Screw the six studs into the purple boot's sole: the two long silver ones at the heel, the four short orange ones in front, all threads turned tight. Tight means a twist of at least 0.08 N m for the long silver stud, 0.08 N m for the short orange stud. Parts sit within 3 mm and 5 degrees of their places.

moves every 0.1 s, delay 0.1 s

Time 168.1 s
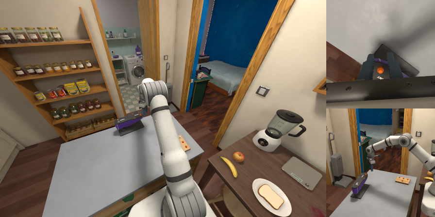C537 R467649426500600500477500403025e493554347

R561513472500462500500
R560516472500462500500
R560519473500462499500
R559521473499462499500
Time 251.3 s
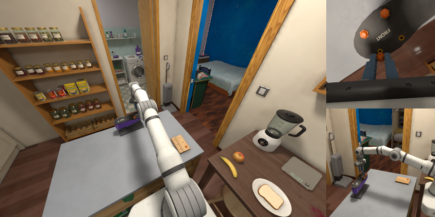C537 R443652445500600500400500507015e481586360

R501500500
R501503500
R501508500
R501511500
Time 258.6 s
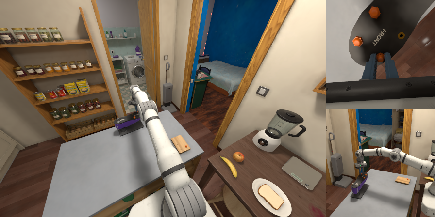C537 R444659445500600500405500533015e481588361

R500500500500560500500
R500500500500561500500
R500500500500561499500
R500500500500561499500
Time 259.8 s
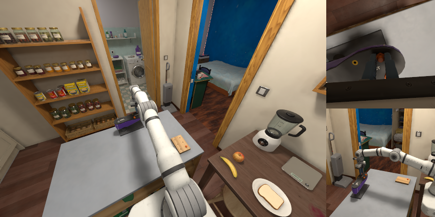C537 R444659445500600500599500514015e481588361

R501500501500561499500
R501500501500561500500
R501500501500561499500
R501500501500561499500
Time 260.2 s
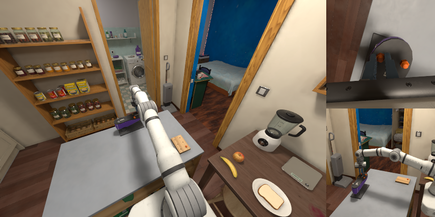C537 R443659445500600499573500431015e481588361

R501500501501562499500
R501500501501562499500
R501500501500561499500
R501500500500560499500
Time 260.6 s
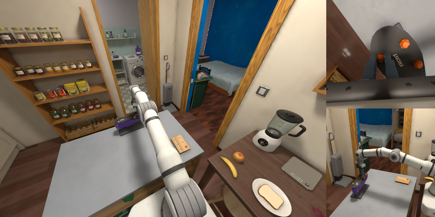C537 R443659445500600499491499400015e481589361

R501500500500555499500
R501500500500548499500
R501500500500533499500
R501500500500518500510
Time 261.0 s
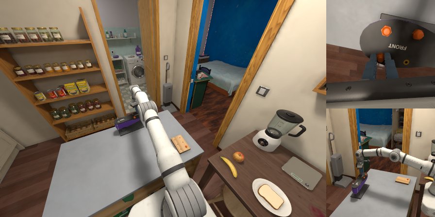C537 R443659445500600499426499433015e481589361

R501500500501507500500
hold
R500499499500500499500
R499499500500496500500
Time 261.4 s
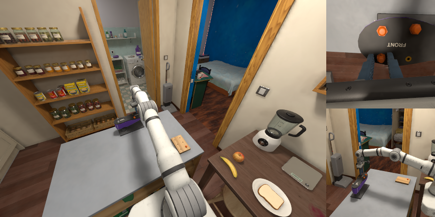C537 R444659445500600500419500441025e481588361

R500499500500476500500
R501500499500454500500
R500499499500443500500
R500500500500441500500
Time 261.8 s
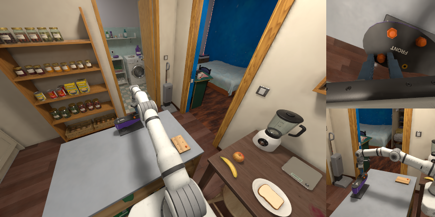C537 R444659445500600500452500412025e481588361

R500499500500440500500
R500500500499440500500
R500499500499440500500
R500500500499441501500
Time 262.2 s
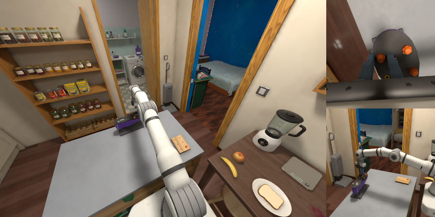C537 R444659445501600500537500407025e481588361

R500500500500441501500
R501500499500440500500
R500500499500440500500
R500500500500441500500
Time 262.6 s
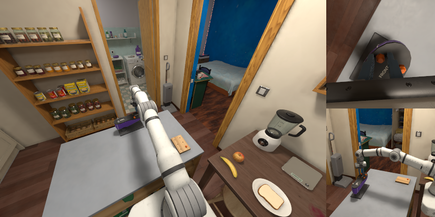C537 R444659445501600500595499469025e481588361

R500499500500441500500
R500499500500440500500
R500499500500440501500
R500500500500441500500
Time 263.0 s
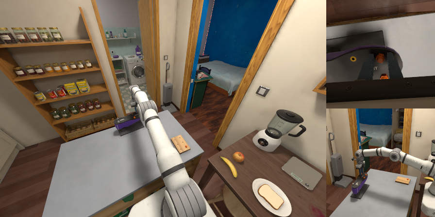C537 R444659445500600501585499553025e481588360

R501499500500441500500
R500500499500440500500
R500500500500440500500
R500500500500441500500
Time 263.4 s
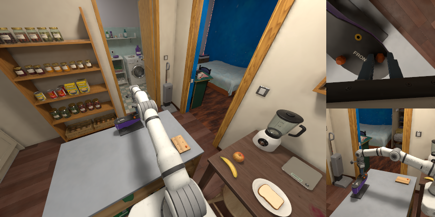C537 R444659445500600501514499599025e481587360

R500500500499441500500
R500499500500440500500
R500499500500440501500
R500499499500445500475
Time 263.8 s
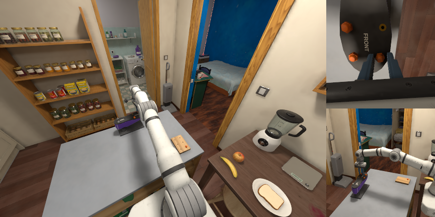C537 R444659445500600500433500575025e481588360

R500500500500465500500
R500500500500486500500
hold
hold
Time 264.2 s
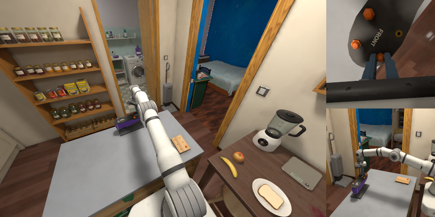C537 R444659445500600500408500540015e481588361

hold
R500500500500526500500
R500500500500550500500
R500500500501560500500
R500500500500561500500
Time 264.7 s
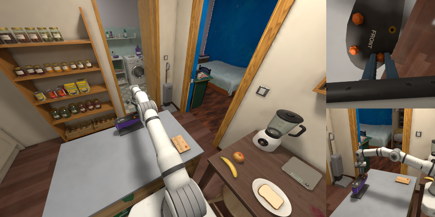C537 R444659445500600500428500570015e481588361

R500500500500562499500
R500500500500561499500
R500500500500561500500
R500500501500561500500
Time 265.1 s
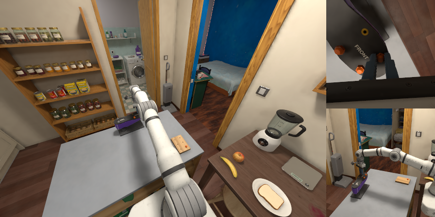C537 R444659445500600500509500600015e481587360

R500500501500562499500
R500500501500562499500
R500500501500561500500
R500500501501561500500
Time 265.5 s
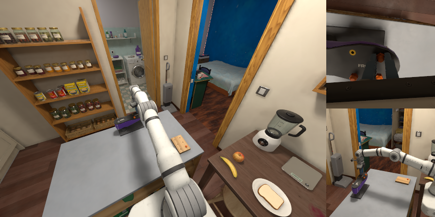C537 R444659445500600500584500554015e481588361

R500500501501561499500
R501500501500561499500
R501500501500562499500
R501500501501562499500
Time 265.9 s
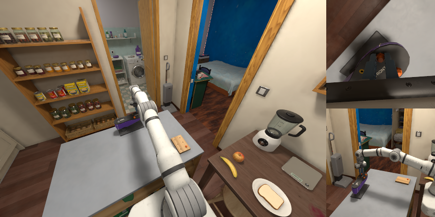C537 R443659445500600500595500469015e481588361

R501500501501561499500
R501500501500561499500
R501500501500561499500
R501500500501562499500
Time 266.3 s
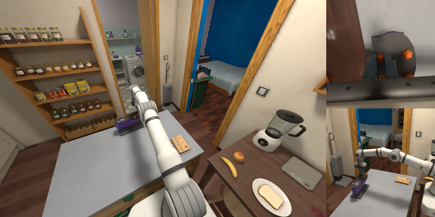C537 R443659445500600499535499406015e481589361

R501500500501562499500
R501500500500559499500
R501500500500548500500
R501500500500536500500
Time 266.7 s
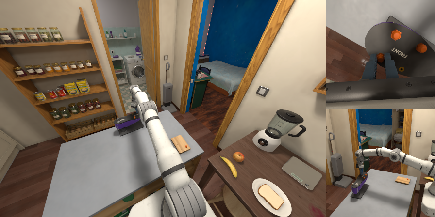C537 R443659445500600499449499414015e481589361

R501500500500524499500
R501500500500514499510
R501500500500507500500
hold
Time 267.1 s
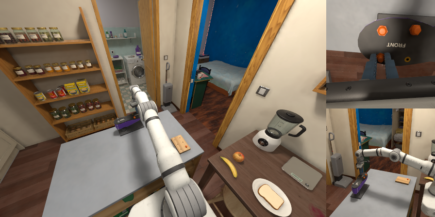C537 R444659445500600499420499440015e481588361

hold
R499500500500495499500
R499499499500475500500
R500500499500454500500
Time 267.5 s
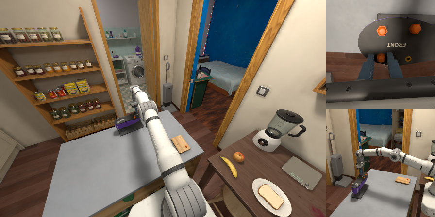C537 R444659445500600499420500440025e481589361

R501499500500443500500
R500500500500441500500
R500500500500440501500
R500499500500440501500
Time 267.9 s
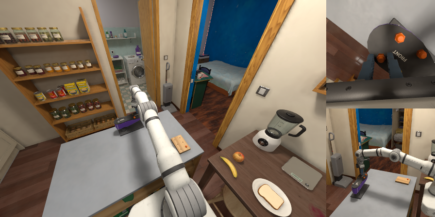C537 R444659445501600500483500401025e481589361

R501499500500441500500
R500500500500441500500
R500500499499440500500
R500499499500440500500
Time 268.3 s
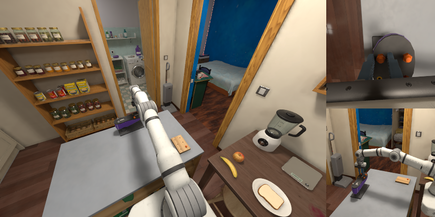C537 R444659445500600500564500424025e481588361

R500500500500441500500
R500499500500441500500
R500500500500440500500
R500499500500440501500
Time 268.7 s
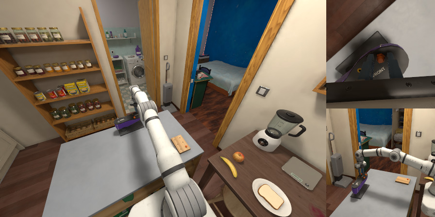C537 R444659445501600500600499500025e481588360

R500499500499441500500
R501499500500441500500
R500501500500440500500
R500499499500440500500
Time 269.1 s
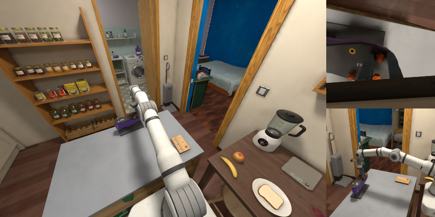C537 R444659445500600500564500577025e481588360

R500500499500441500500
R500499500500441501500
R500500500500440500500
R500500500500440500500
